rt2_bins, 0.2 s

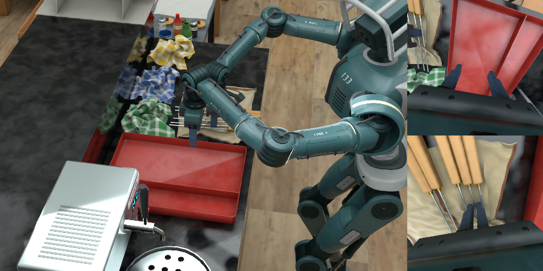R 518 12 19, 1 0 -100, -4 100 0, 9. L 551 217 144, 1 0 -100, 0 100 0, 60. Base. Camera 341 1548 1359, 10 -73 -67, -99 -15 1

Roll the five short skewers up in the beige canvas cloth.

0 128 128 128 128 128 128 230 128 128 128 128 128 128 116 128 128 128
